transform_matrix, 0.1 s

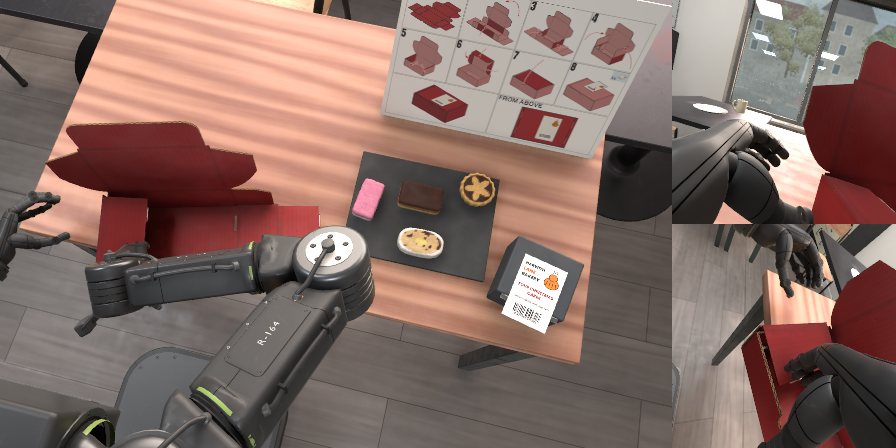R 301 0 891, -9 -21 -97, 64 73 -22, 81, tips 13 -10 103, 18 90 104, 3 90 105, -10 90 103, -24 87 86. L 374 184 889, 54 -73 -42, -84 -46 -28, 52, tips 12 -7 104, 18 -72 105, 4 -72 105, -10 -73 102, -22 -69 93. Base. Camera 194 -362 1812, 29 8 -95, 23 -97 -1
right matrix: -0.759 0.645 -0.093 0.301 0.648 0.731 -0.214 0.000 -0.069 -0.223 -0.972 0.891; gripper: 0.081; thumb: 0.013 -0.010 0.103; index: 0.018 0.090 0.104; middle: 0.003 0.090 0.105; ring: -0.010 0.090 0.103; little: -0.024 0.087 0.086
left matrix: -0.011 -0.841 0.540 0.374 -0.507 -0.461 -0.728 0.184 0.862 -0.282 -0.421 0.889; gripper: 0.052; thumb: 0.012 -0.007 0.104; index: 0.018 -0.072 0.105; middle: 0.004 -0.072 0.105; ring: -0.010 -0.073 0.102; little: -0.022 -0.069 0.093
base: 0.000 0.000 0.000

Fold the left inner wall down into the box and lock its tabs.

right matrix: -0.758 0.645 -0.095 0.301 0.648 0.730 -0.216 0.000 -0.070 -0.225 -0.972 0.890; thumb: 0.013 -0.011 0.103; middle: 0.003 0.089 0.105; ring: -0.010 0.090 0.102; little: -0.024 0.088 0.086
left matrix: -0.239 -0.773 0.588 0.362 -0.766 -0.222 -0.603 0.171 0.596 -0.595 -0.539 0.898; little: -0.023 -0.074 0.092
